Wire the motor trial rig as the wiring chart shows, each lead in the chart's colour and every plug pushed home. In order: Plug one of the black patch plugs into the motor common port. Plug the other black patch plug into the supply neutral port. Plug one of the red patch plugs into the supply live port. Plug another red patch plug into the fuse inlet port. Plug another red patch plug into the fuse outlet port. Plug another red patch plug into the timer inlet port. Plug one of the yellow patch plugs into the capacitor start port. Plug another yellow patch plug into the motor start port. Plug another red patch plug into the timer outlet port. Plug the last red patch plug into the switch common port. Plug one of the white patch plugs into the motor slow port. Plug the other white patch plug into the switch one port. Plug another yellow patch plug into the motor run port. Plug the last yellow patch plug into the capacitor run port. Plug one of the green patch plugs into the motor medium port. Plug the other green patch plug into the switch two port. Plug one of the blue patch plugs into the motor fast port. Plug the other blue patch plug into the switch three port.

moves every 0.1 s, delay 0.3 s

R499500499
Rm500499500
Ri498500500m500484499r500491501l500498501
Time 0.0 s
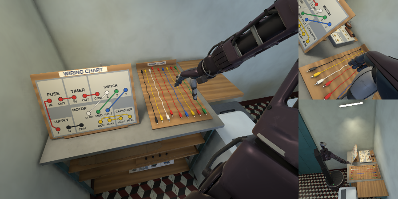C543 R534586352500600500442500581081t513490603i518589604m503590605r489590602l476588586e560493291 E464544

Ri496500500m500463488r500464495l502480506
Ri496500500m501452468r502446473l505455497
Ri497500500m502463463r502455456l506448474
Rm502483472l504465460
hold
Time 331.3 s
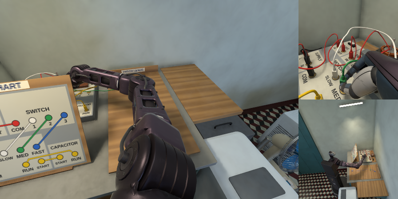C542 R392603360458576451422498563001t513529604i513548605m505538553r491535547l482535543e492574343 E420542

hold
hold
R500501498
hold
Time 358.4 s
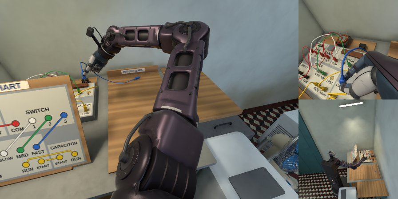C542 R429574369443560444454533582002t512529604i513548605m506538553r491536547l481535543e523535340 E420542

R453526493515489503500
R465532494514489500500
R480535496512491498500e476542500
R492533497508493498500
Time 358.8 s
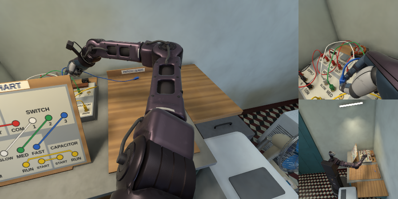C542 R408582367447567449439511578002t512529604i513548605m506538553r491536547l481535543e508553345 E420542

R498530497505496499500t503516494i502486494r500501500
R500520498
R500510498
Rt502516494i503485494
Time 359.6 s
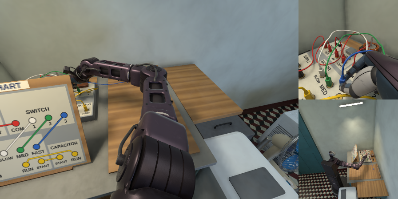C542 R403598366453575453431503572002t512529604i514548605m506538553r491536547l481535543e502566345 E420542

hold
hold
hold
hold
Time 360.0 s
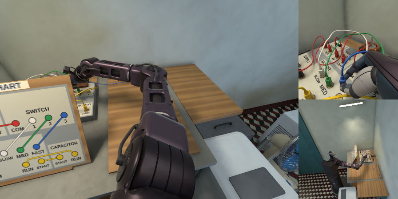C542 R403598366453575453431503572002t511529604i515548605m506538553r491536547l481535543e502566345 E420542

hold
hold
hold
hold
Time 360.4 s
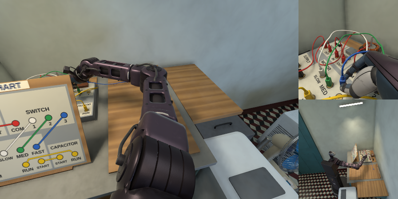C542 R403598366453575453431503572002t511529604i515548605m506538553r491536547l481535543e502566345 E420542

hold
hold
hold
hold
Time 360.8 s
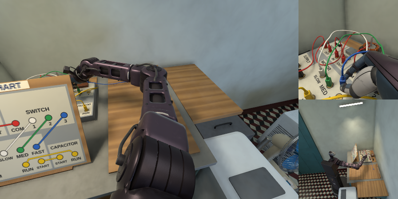C542 R403598366453575453431503572001t511529604i515548605m506538553r491536547l481535543e502566345 E420542

hold
hold
hold
hold
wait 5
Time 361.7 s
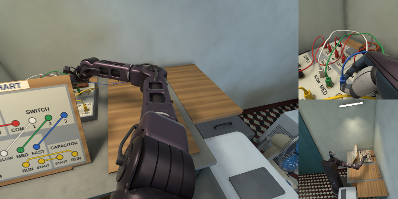C542 R403598366453575453431503572001t510529604i515548605m506538553r491536547l481535543e502566345 E420542

hold
hold
hold
hold
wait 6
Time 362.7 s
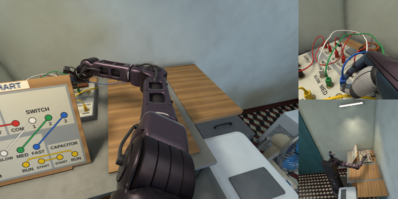C542 R403598366453575453431503572001t510529604i515548605m506538553r491536547l481535543e502566345 E420542

hold
hold
hold
hold
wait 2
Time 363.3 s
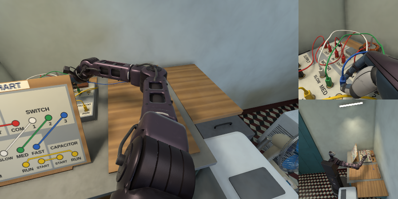C542 R403598366453575453431503572001t510529604i515548605m506538553r491536547l481535543e502566345 E420542

hold
hold
hold
hold
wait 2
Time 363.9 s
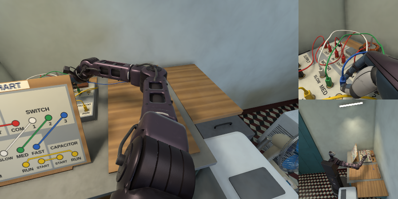C542 R403598366453575453431503572001t510529604i515548605m506538553r491536547l481535543e502566345 E420542

hold
hold
hold
hold
hold
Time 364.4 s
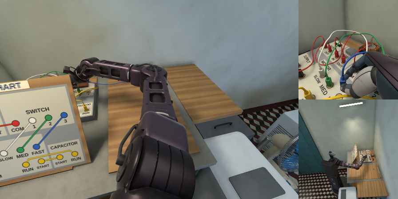C542 R403598366453575453431503572001t510529604i515548605m506538553r491536547l481535543e502566345 E420542

hold
hold
hold
hold
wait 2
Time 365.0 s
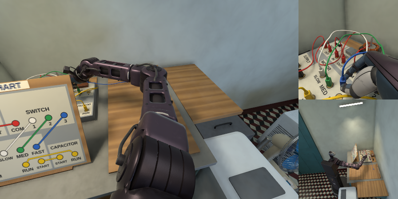C542 R403598366453575453431503572001t510529604i515548605m506538553r491536547l481535543e502566345 E420542

hold
hold
hold
hold
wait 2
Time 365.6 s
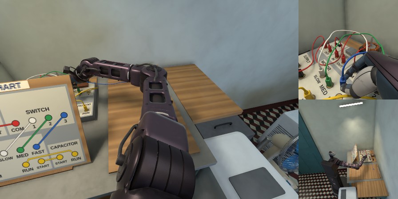C542 R403598366453575453431503572001t510529604i515548605m506538553r491536547l481535543e502566345 E420542

hold
hold
hold
hold
hold
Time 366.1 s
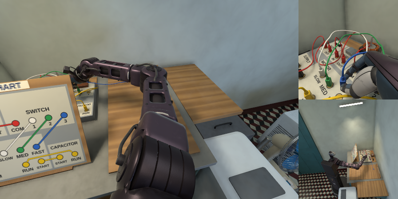C542 R403598366453575453431503572001t510529604i515548605m506538553r491536547l481535543e502566345 E420542

hold
hold
hold
hold
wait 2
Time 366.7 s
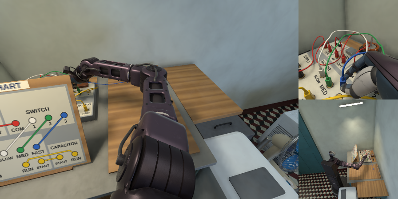C542 R403598366453575453431503572001t510529604i515548605m506538553r491536547l481535543e502566345 E420542

hold
hold
hold
hold
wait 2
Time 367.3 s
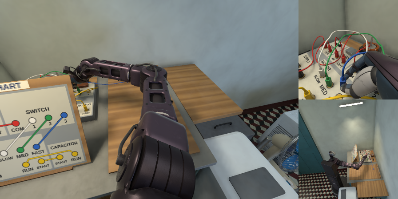C542 R403598366453575453431503572001t510529604i515548605m506538553r491536547l481535543e502566345 E420542

hold
hold
hold
hold
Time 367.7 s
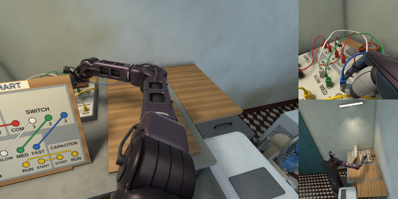C542 R403598366453575453431503572001t510529604i515548605m506538553r491536547l481535543e502566345 E420542

hold
hold
hold
hold
hold
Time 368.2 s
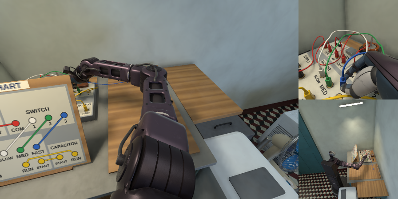C542 R403598366453575453431503572001t510529604i515548605m506538553r491536547l481535543e502566345 E420542

hold
hold
hold
hold
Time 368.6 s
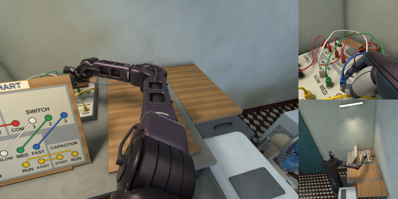C542 R403598366453575453431503572001t510529604i515548605m506538553r491536547l481535543e502566345 E420542

hold
hold
hold
hold
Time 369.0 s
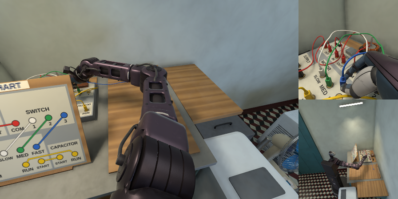C542 R403598366453575453431503572001t510529604i515548605m506538553r491536547l481535543e502566345 E420542

hold
R499505491504500499500
R499511484506500499500
R499510486505500500500
R500506494
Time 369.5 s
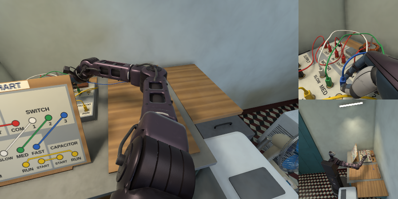C542 R403598366453575453431503573001t510529604i515548605m506538553r491536547l481535543e502565345 E420542

R500504498
R500505499
R500505499
R500504499
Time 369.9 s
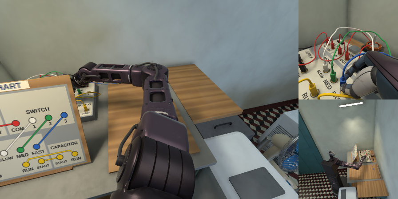C542 R402602362454578457431499573001t510529604i515548605m506538553r491536547l481535543e503564345 E420542

R500504499
R500503499
R500502499
hold
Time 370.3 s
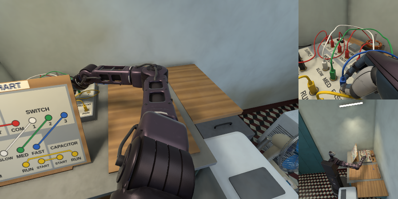C542 R402604362454578457431499573001t510529604i515548605m506538553r491536547l481535543e503565345 E420542

R500501498
hold
hold
hold
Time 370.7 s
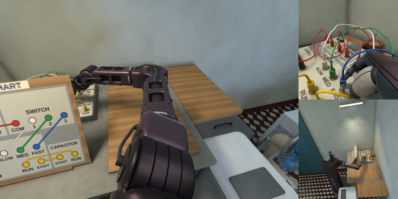C542 R402604362454578457431499573001t510529604i515548605m506538553r491536547l481535543e503565345 E420542

R500499499
hold
hold
hold
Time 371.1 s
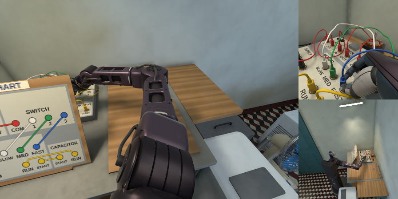C542 R402605362454578457431499573001t510529604i515548605m506538553r491536547l481535543e503565345 E420542

R500501499
R500502499
hold
hold
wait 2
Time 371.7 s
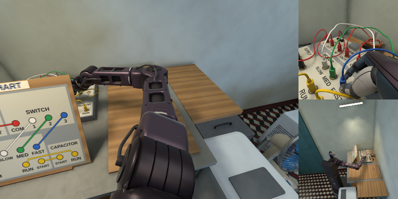C542 R402605362454578457431499573001t510529604i515548605m506538553r491536547l481535543e503566345 E420542

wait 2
R500501498
Rt505522491i502478490
R499504499t506528487i504473485
R499506499
R500509499i504473485
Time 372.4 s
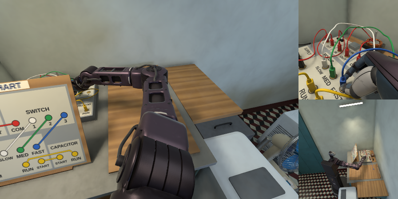C542 R402605362454578457431499573001t510529604i515548605m506538553r491536547l481535543e503566345 E420542

R500512498t507529486
R499513498
R499512498
R499511498
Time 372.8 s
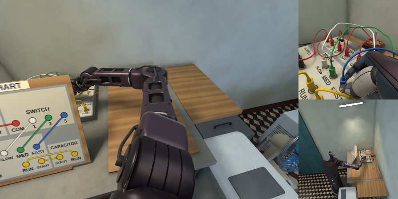C542 R402606363453577457431498573001t509529604i514547605m506538553r491536547l481535543e503567345 E420542

hold
hold
R500504498t506528487
R500499499500500499500t505521491i503480490m500499502r500500501l500500501
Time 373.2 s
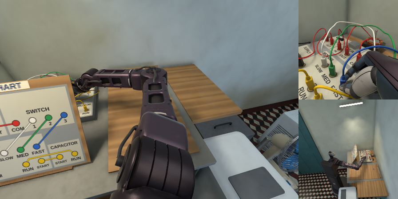C542 R402607363453577457431498573000t510530604i514547605m506538553r491536547l481535543e502567345 E420542

R500498499501500500500t503505498i500496497m500500504r500499503l501499503
R501498499t503494501i499507500m500499508r500498507l501498506
R505493502t503492501i498509500m500499505r500498504l501499504
R511486505t503492501i498509501m500500503
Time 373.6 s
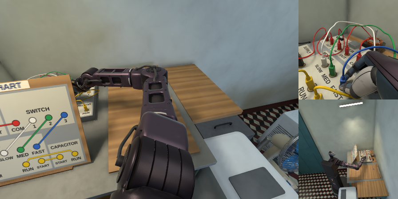C542 R403607362453577458431498573001t510529604i514548605m506538554r491536548l481535543e504566345 E420542

R518478505t501495500i499505500m500500502r500500502l500500501
R523473504t500499500i500501500
R527467504i500499500l500500501
R526463505501499499500m500500501r500500501l500500501
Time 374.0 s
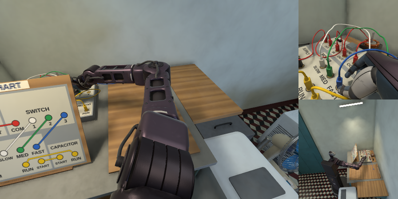C542 R407602364453578458431498573013t513522605i512557606m506537560r491534553l482533548e507558345 E420542

R517464503505497494500i500499500m500500501l500500501
R507469500509495489500r500499501
R501472499513495486500l501500501e491472494
R500474500514496486500e487468492
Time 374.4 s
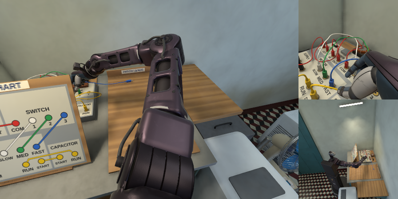C542 R416588366456580460430497572012t513522605i512557606m506537561r491534555l482533549e512539343 E420542

R504480503514498486500
R509487508515499486500
R517494514515500486500
R523501519514502486500
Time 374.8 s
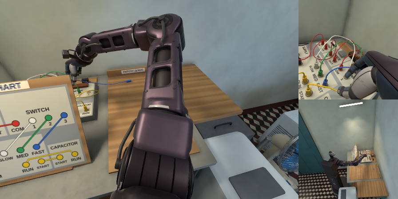C542 R418579367475593474426499567012t513522605i513556605m506537562r491534555l482533550e509526340 E420542

R529507524514503486500
R532512527514504486500
R535516531514505486500
R537519533514506486500
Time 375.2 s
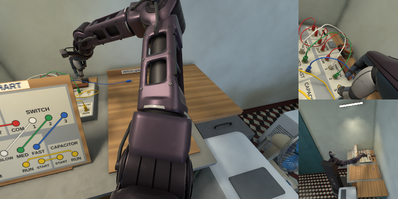C542 R427579376493600494427500569012t513522605i513556605m506537562r491534555l482533550e506517336 E420542

R537520535513507486500
R537521536512508485500
R535522536511509485500
R534523537511509485500e476511506
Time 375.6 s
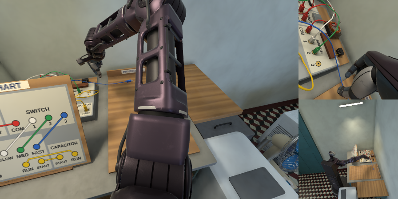C542 R443586390513598512433500574012t513522605i513556605m506537562r491534555l482533550e503513334 E420542

R531522536511510486500e475517508
R528521535511510486500
R523519532510511485500
R518518528509511485500
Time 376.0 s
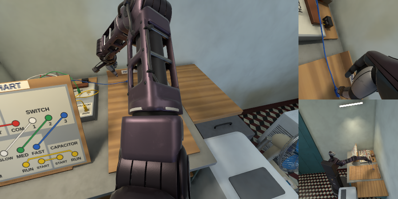C542 R457595406535591523443501582012t513522605i513556605m506537562r491534555l482533550e495517336 E420542

R512517522508511486500
R507515515507510487500
R504510508505506492500
hold
